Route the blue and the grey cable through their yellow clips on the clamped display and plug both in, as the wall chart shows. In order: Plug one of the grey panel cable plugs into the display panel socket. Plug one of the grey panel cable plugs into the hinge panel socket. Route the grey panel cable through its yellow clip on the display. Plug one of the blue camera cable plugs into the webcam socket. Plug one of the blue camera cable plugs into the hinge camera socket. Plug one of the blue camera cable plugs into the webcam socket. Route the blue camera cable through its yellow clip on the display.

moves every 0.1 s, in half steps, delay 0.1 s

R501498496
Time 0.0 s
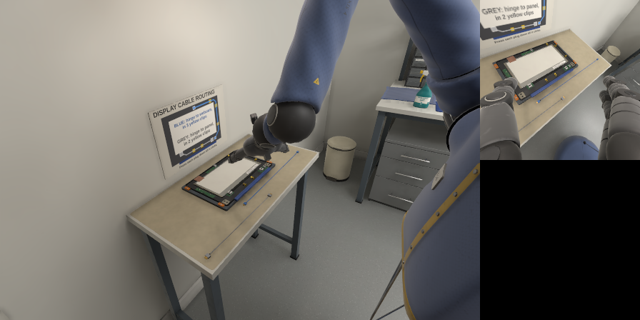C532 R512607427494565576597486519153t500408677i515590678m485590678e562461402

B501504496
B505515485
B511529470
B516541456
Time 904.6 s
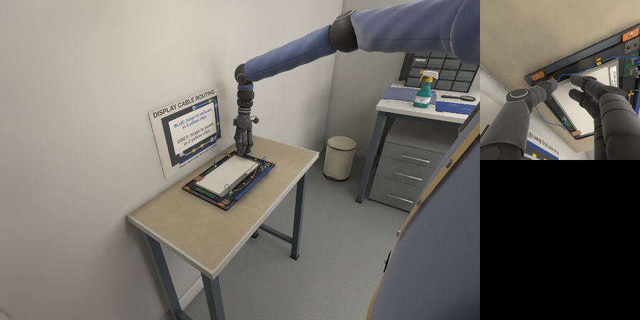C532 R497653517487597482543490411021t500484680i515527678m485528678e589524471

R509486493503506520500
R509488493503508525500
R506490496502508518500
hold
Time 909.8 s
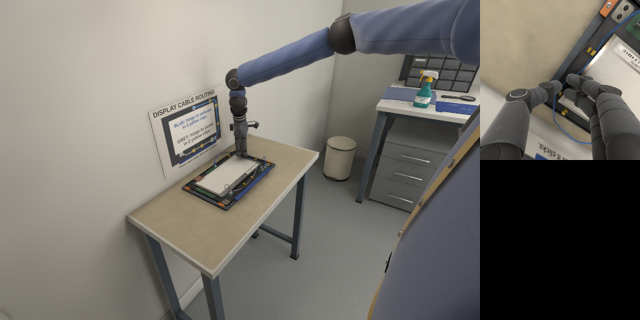C532 R500656518504599512490513401005t500492675i515521678m485518677e587526471

Rm500512504
Rm500516504
Rm500518504
Rm500521504
Rm500501503
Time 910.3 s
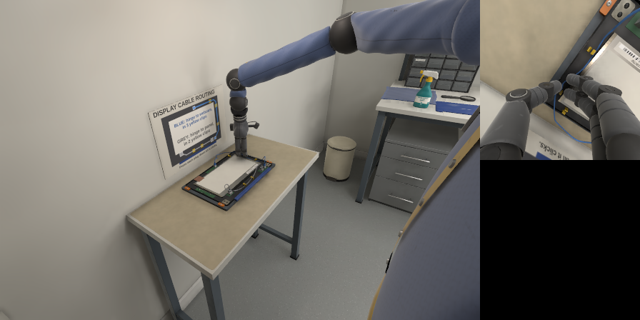C532 R499656518503599514489514402006t500492675i515521678m485519678e588526471

Rm500492502
hold
hold
hold
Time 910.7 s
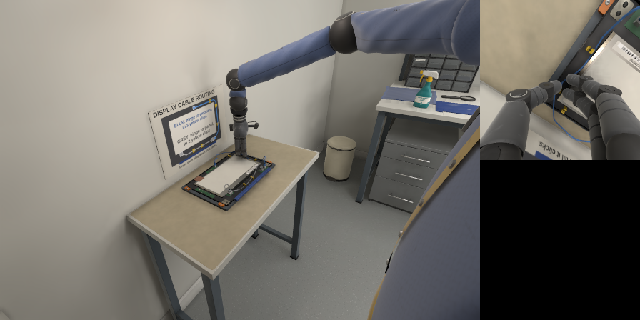C532 R499656517503599513489514402003t500492675i515521678m485514678e588526471

Rm500499502
Rm500499502
Rm500498502
Rm500498501
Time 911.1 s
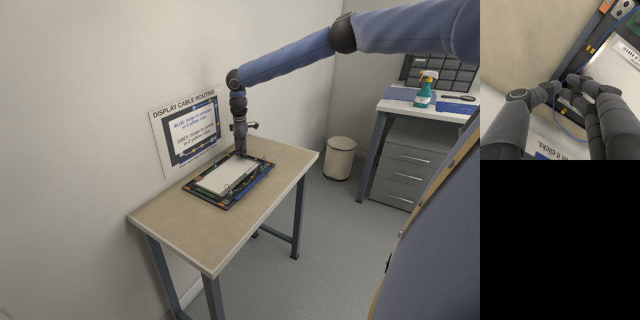C532 R499656517503599513489514402001t500492675i515521678m485509678e588526471

hold
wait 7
R501500503496500499500
R501496503494498498500
R500494504492498499500m500498501
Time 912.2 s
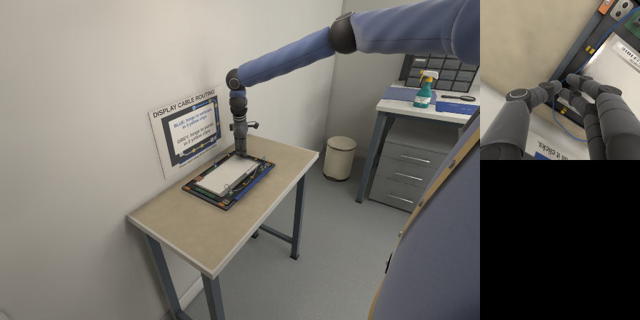C532 R499656517503599512490512401001t500492675i515521678m485509679e588526471

R499492504491496501500
Rm500496501
Rm500495500
hold
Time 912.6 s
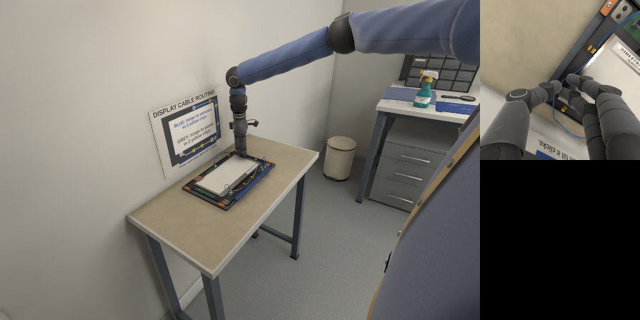C532 R499655518502600507492507401000t500492675i515521678m485508681e587526470

Rm500496500
Rm500515502
Rm500511500
hold
Rm500510499
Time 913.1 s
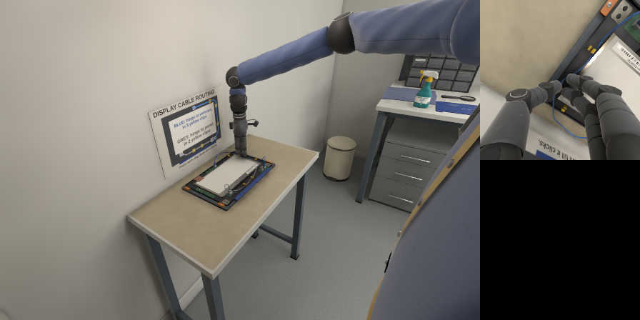C532 R499655518502600507492507401004t500492675i515521678m485514681e587526470

Rm500510499
Rm500511499
Rm500507500
R501496498m500500499
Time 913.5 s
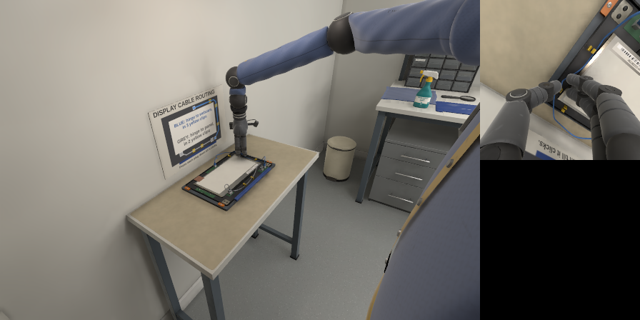C532 R499655518502600507492507401009t500492675i515521678m485524680e587526470

Rm500497499
hold
Rm500498499
Rm500499499
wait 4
R503496497
hold
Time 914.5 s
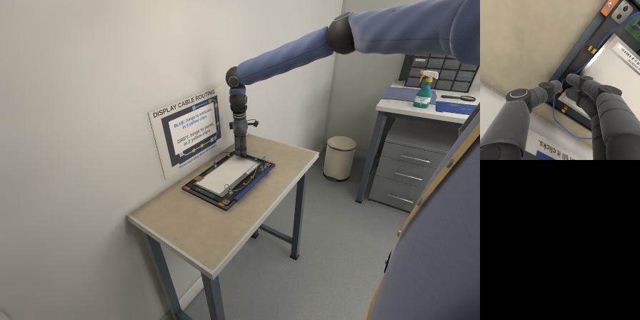C532 R499655518503600507492507401008t500492675i515521678m485522678e587526470

hold
R499496497
hold
R501496498494498504500
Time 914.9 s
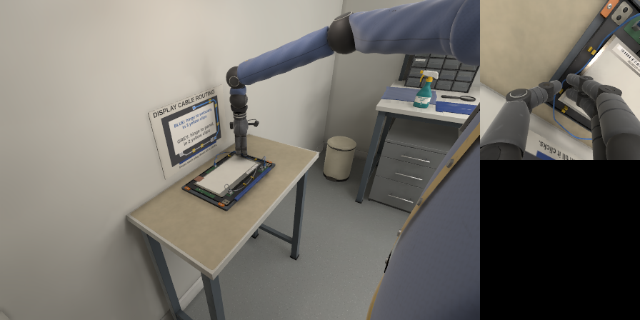C532 R499655518502600507492507401008t500492675i515521678m485522678e587526471

R504494500487496512500
R510494502483494517500
R510494502481494521500
R507494503481494521500
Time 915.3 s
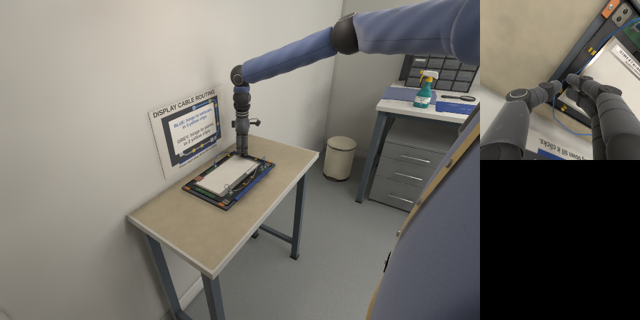C532 R500655519496600499494499400008t500492675i515521678m485522678e592527471

R504494501485494518500
R503498499488496515500
R503502497489496511500
R503502497493498508500
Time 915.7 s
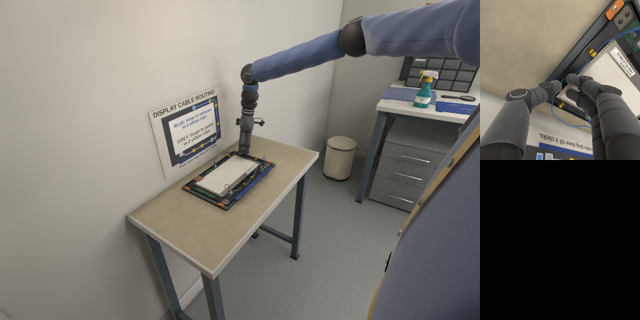C532 R500655519484598488499488401008t500492675i515521678m485522678e598529472

R501504498
R501504498
hold
hold
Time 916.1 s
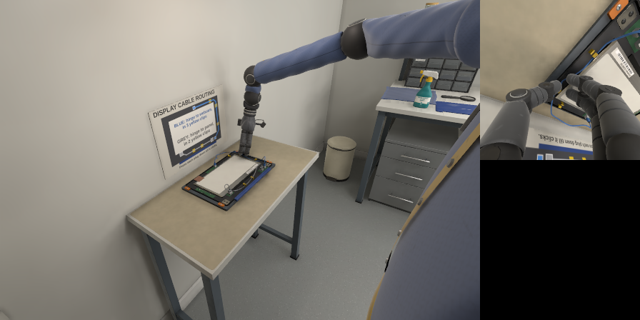C532 R501656519480597484500484401008t500492675i515521678m485522678e599531472

hold
R500500496
R500504496
hold
R498500495t500501500
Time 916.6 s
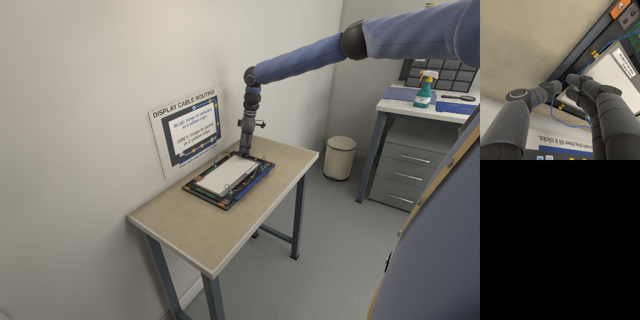C532 R500657519480597485500484401007t500492675i515521678m485522678e599531472

hold
R497500492t500501500
Rt500500499
hold
Rt500499500
hold
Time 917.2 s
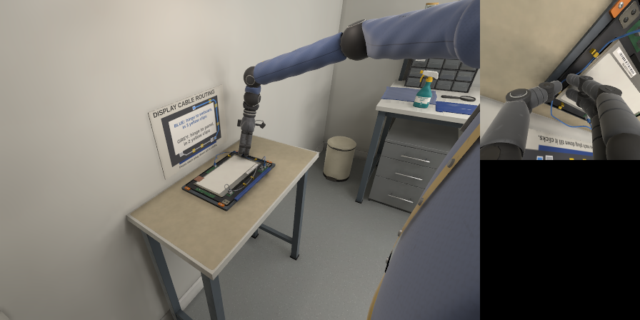C532 R500657519480597485500485401007t500492674i515521678m485522678e599531472

Rt500497502m500489500
Rt500499502m500486499
Rm500487498
Rm500493498
Rt500499502
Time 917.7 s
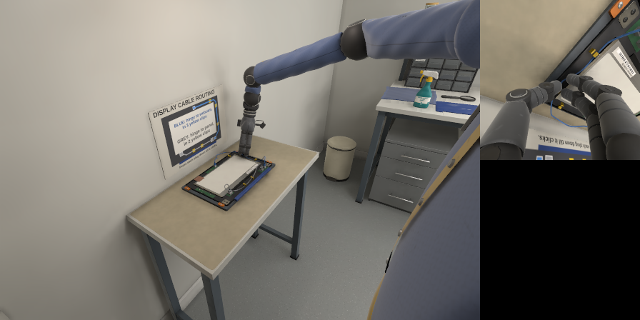C532 R500657519480597485500485401000t500492675i515521678m485510677e599531472

Rt500498502
Rt500497502
Rt500496501
Rt500495501
Rt500494500
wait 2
Rt500497501
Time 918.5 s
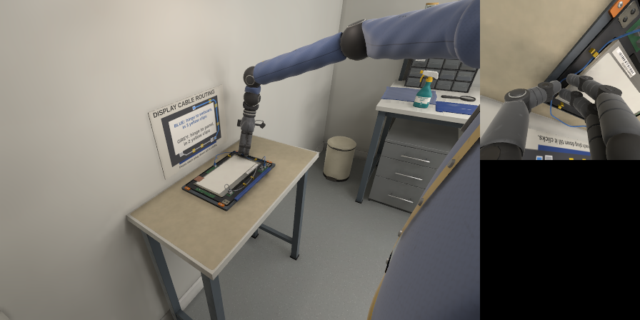C532 R500657519480597485500484401002t500490674i515521678m485509677e599531472

Rt500500502
Rt500502502
Rt500505502
Rt500505502
hold
Rt500502500
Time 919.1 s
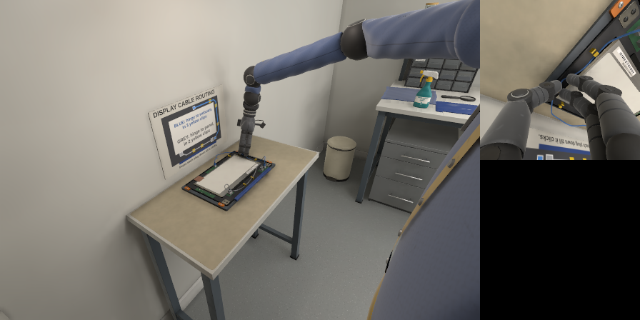C532 R500656519480597485500485401000t500493676i515521678m485509677e599531472

Rt500500498
R499502491t500499496
R497498492t500497494
R495492496t500497494
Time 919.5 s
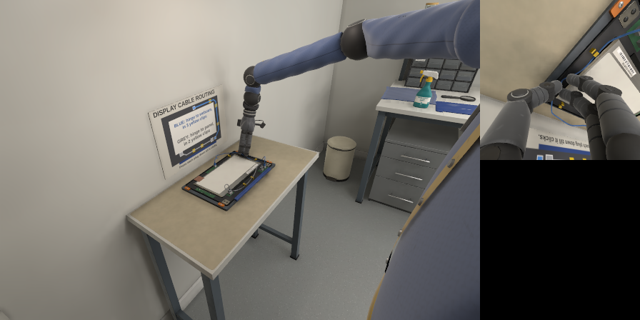C532 R500657519480597485500485401000t500492673i515521678m485509677e599531472

R496488499t500498498
Rt500501502
Rt500502504
hold
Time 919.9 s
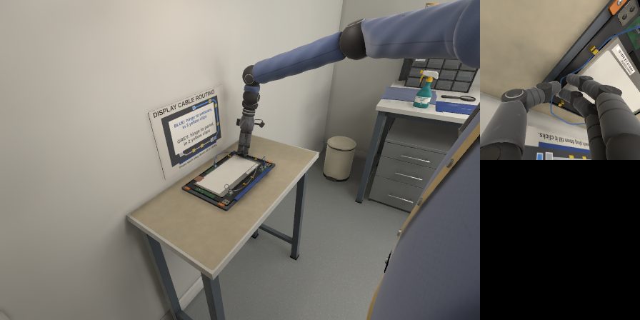C532 R499656519480597485500484401002t500491672i515521678m485509677e598531472

hold
hold
Rm500506501
Rm500508501
R501494496
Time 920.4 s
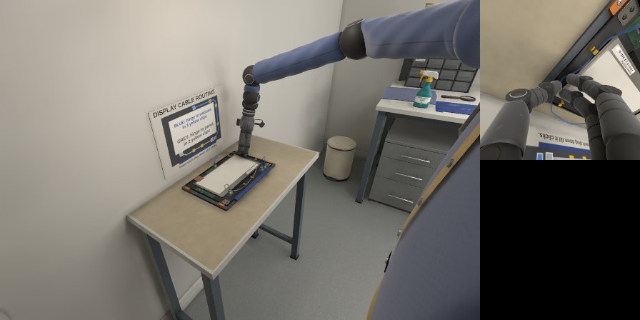C532 R499656519480597485500484401001t500492674i515521678m485511677e598531472

Rm500504501
hold
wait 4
R501494498500502489500
R501492498499504476500
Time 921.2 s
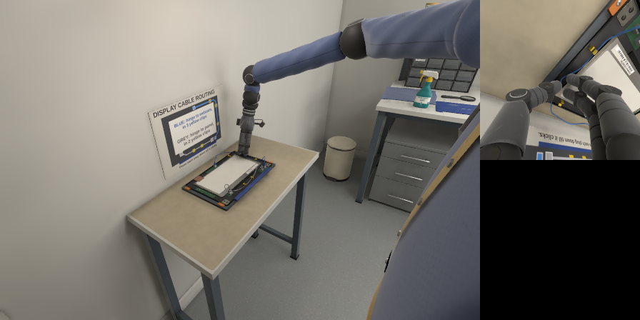C532 R499655519480597485500484401004t500492674i515521678m485517678e598531472

R495490496498504471500
R497492497499504474500
R501496496500504478500
R503496497500504483500
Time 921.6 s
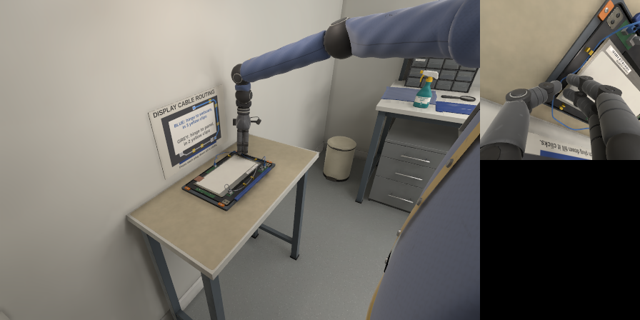C532 R500655519496599483495483402004t500492674i515521678m485517678e583529469

R503500497501502487500
R502502494
R500502494
hold
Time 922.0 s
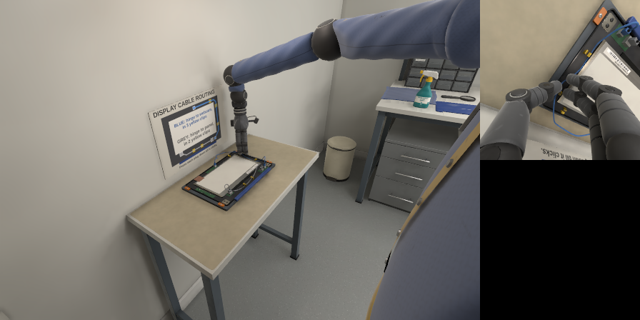C532 R500655519504598483492483402004t500492674i515521678m485517678e573530466

hold
hold
R501500496
R501502496501500498500
R503502499
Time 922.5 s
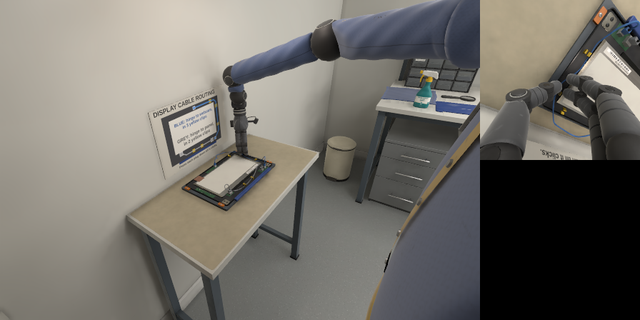C532 R500656519505598483492484402004t500492674i515521678m485517678e573530466

R503500499503500499500
R504498500
hold
hold
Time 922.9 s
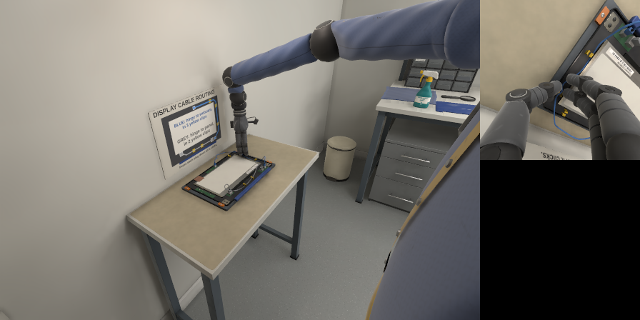C532 R500657520505599484491485402004t500492674i515521678m485517678e572530466

hold
R503498499494500504500
R506500502488500508500
R507502503485500511500e473516487
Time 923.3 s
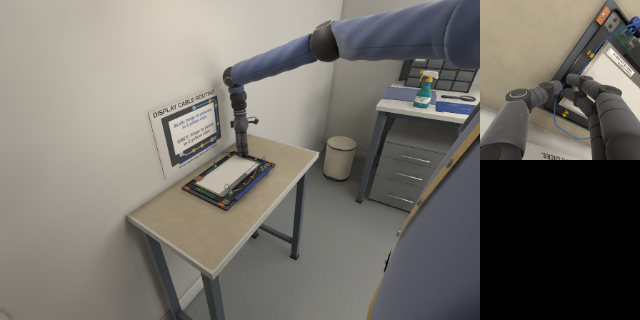C532 R501657520504598483492483402004t500492674i515521678m485517678e572531466

R507502503482500512500e462516481
R507500505485500511500e456520481
R505498504488500508500e456524476
hold
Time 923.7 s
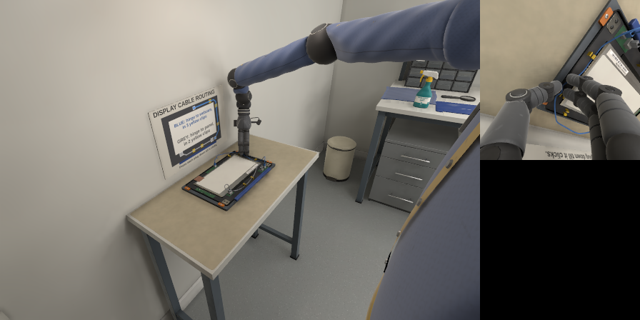C532 R501658521496596471493471404004t500492674i515521678m485517678e569532464

R501496496499500502500
hold
hold
hold
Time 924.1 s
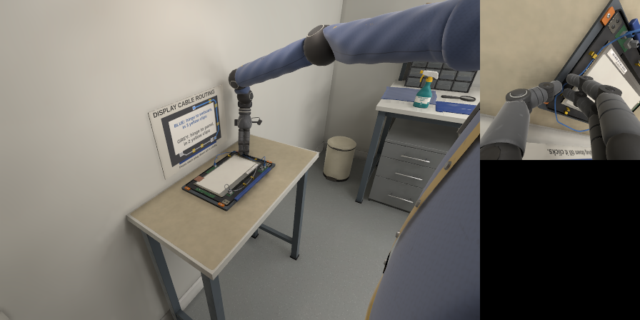C532 R501658522494595469494469405004t500492674i515521678m485517678e567533464

hold
R504498491
hold
R505496491
hold
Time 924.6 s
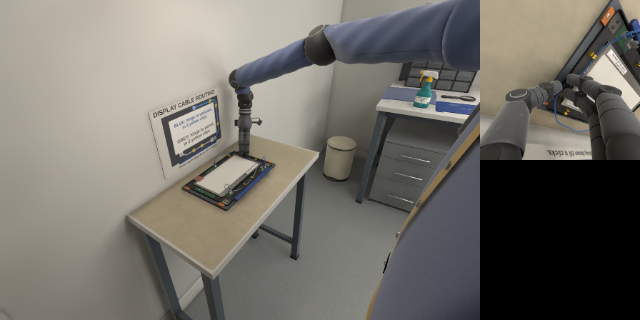C532 R501658522494595469494469405004t500492674i515521678m485517678e568533464

hold
hold
Rm500492498
hold
hold
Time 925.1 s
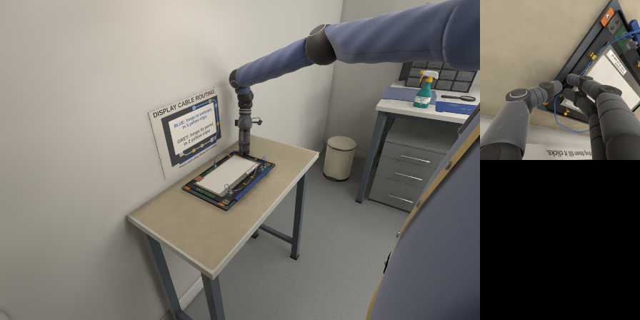C532 R502658522494595469494469405004t500492674i515521678m485516678e568532464

Rm500495499
Rm500493499
Rm500491498
Rm500490497
Rm500490496
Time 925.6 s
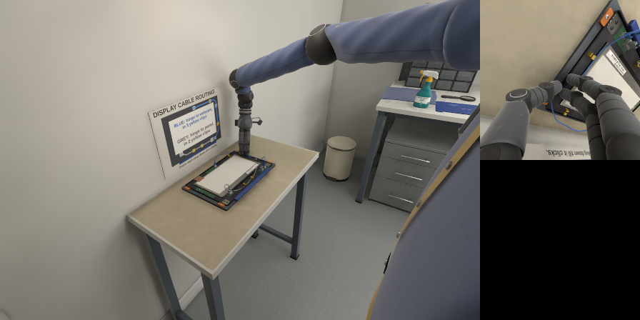C532 R502658521494595469494469405000t500492674i515521678m485509677e568532464

hold
Rm500494497
Rm500495497
Rm500497497
Rm500499497
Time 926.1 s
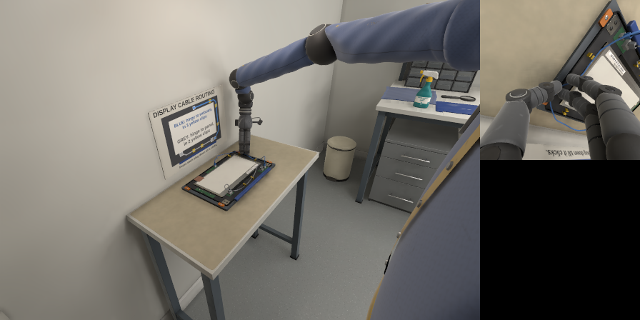C532 R502658521494595469494469405000t500492674i515521678m485507676e568532464

Rm500500498
Rm500500499
Rm500500501
Rm500499502
Rm500498503
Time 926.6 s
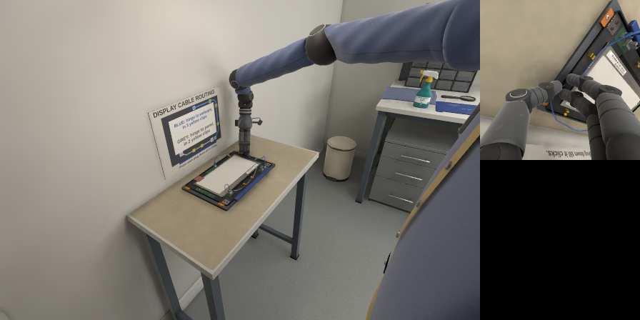C532 R502658522494595469494469405000t500492674i515521678m485509675e568532464

R500494494
R500492494503500499500m500499502
R501490492
R499488491503500497500m500500499
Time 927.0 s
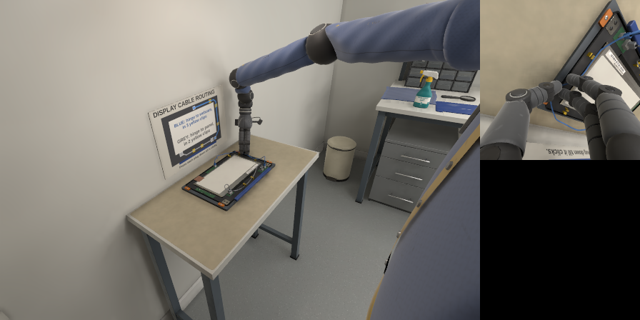C532 R502657522495595470494469405000t500492674i515521678m485507678e569532465

Rm500501497
R500492494
Rm500501499
hold
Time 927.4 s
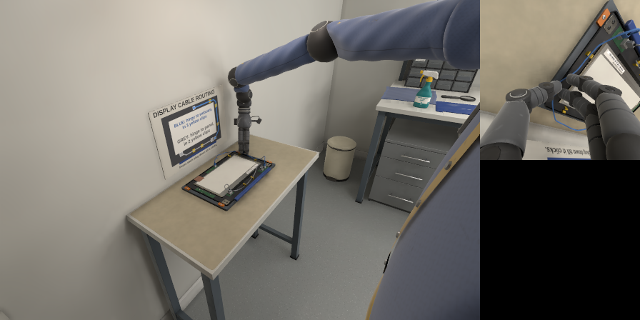C532 R501656521496596471494471405000t500492674i515521678m485508676e570530465

R502496494
R497494490503500499500
R492490486506500496500
hold
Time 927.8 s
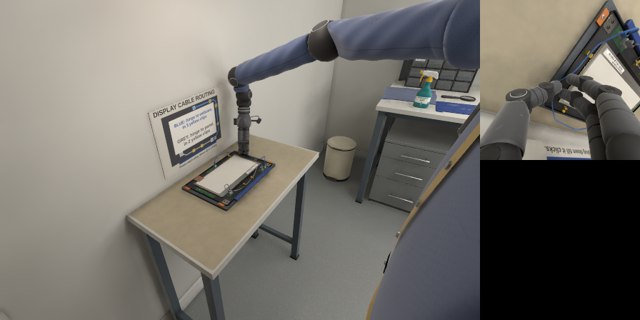C532 R501656521496596472494472404000t500492674i515521678m485509676e570530465

R498494493
hold
hold
hold
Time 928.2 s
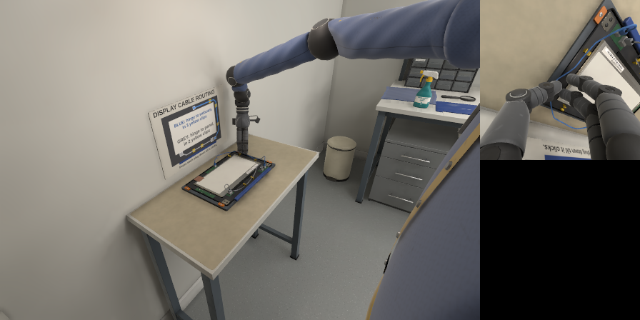C532 R500655520498596473493473404000t500492674i515521678m485509676e570529465

hold
R499494491505492510500
R495490490508484518500
R497486490508480523500
R491486490508478524500
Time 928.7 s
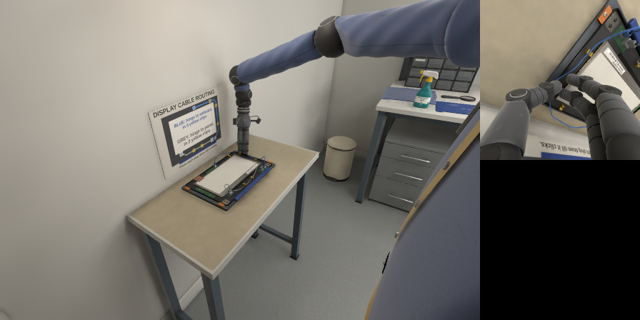C532 R500655520493597476500476403000t500492674i515521678m485508676e578527468

R491488490507478526500
R489488489507478526500
R490488492509480527500
R492486493508482524500
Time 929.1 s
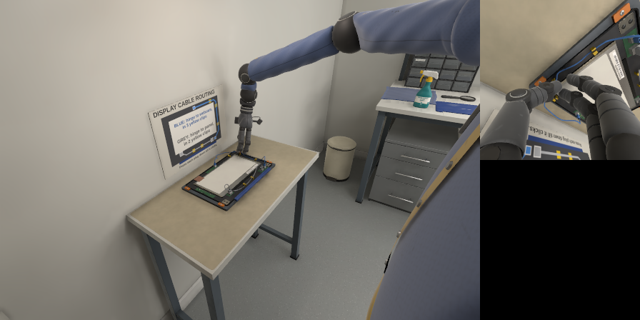C532 R497653518481596479520483403000t500492674i515521678m485508676e593525472

R498490493504488517500
hold
hold
hold
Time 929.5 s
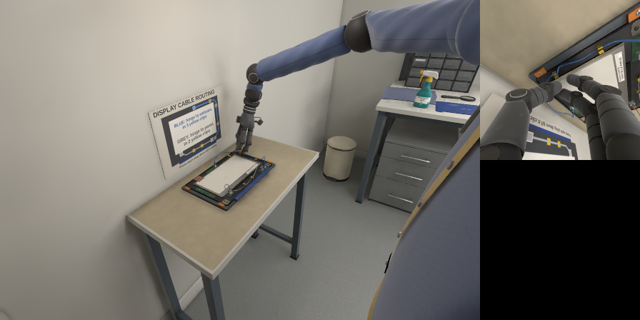C532 R496652518471594481530489405000t500492674i515521678m485508676e602525473

hold
R501496498
R500496500
hold
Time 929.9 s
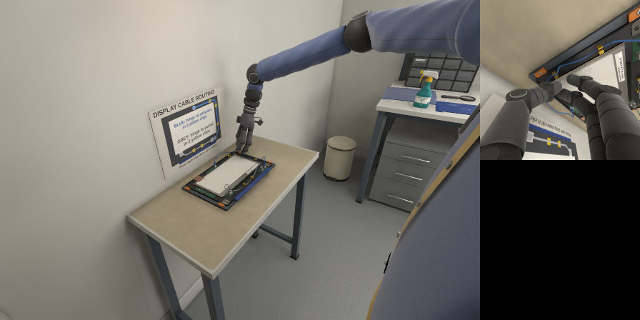C532 R496652518471594480530489405000t500492674i515521678m485508676e602526473

hold
hold
R496498494510502491500
R493496491518502481500
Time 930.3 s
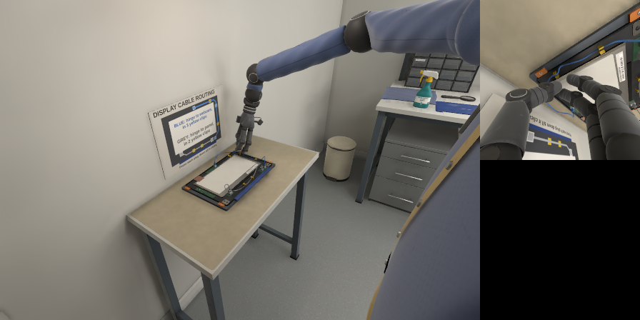C532 R496652518472594481529490405000t500492674i515521678m485508676e601526473

R489494489521502478500
R490494492524504477500
R493498491524504477500
R491496490524502477500
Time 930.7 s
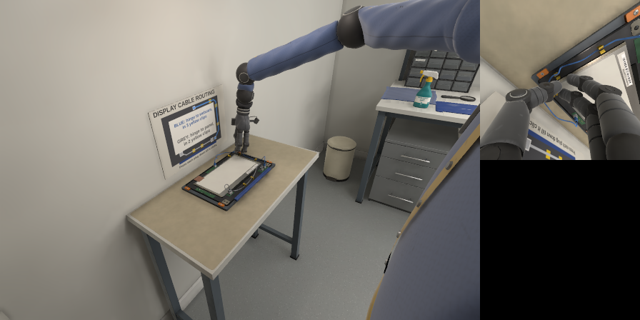C532 R494652517486599496527500404000t500492674i515521678m485508676e595522472

R491496490522502476500
R491496490521504478500
R494496493514502486500
hold
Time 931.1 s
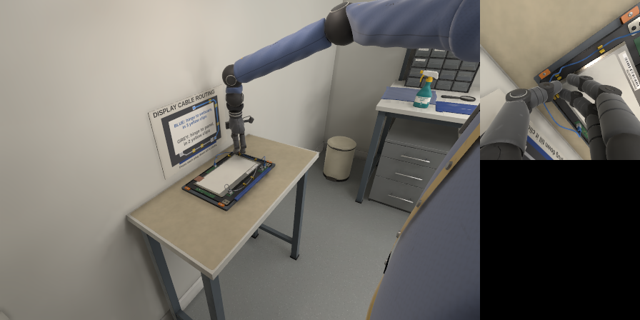C532 R493652516501599511525510404000t500492674i515521678m485508676e584519470

hold
hold
hold
hold
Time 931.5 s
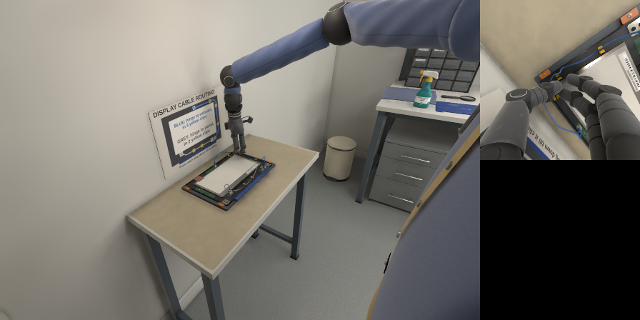C532 R493652516502599512526511404000t500492674i515521678m485508676e582519470

R497494497
hold
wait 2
Rm500512502
hold
